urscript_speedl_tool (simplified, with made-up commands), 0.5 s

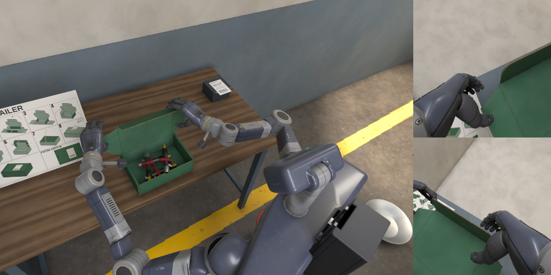R -55 817 811, -70 60 39, -47 -79 39, 64, tips 15 7 125, 21 86 125, 4 86 125, -12 87 121, -28 89 109. L -312 853 723, -2 63 77, 25 75 -61, 65, tips 15 -7 124, 21 -86 126, 5 -87 125, -13 -87 122, -28 -89 109. Base. Camera 1085, 7 75 65, 100 -9 0

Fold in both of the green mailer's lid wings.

right: speedl(in_tool([-0.197, -0.033, 0.059, -0.22, -0.04, -0.11]), a=5)
right: rq_move(82)
right: set_thumb([0.000, 0.000, 0.000])
right: set_index([0.000, 0.000, 0.000])
right: set_middle([0.000, 0.000, 0.000])
right: set_ring([0.000, 0.000, 0.000])
right: set_little([0.000, 0.000, 0.000])
left: speedl(in_tool([-0.048, 0.014, 0.005, 0.34, -0.13, 0.26]), a=5)
left: rq_move(84)
left: set_thumb([0.000, 0.000, 0.000])
left: set_index([0.000, 0.000, 0.000])
left: set_middle([0.000, 0.000, 0.000])
left: set_ring([0.000, 0.000, 0.000])
left: set_little([0.000, 0.000, 0.000])
set_base([0.000, 0.000, 0.000])
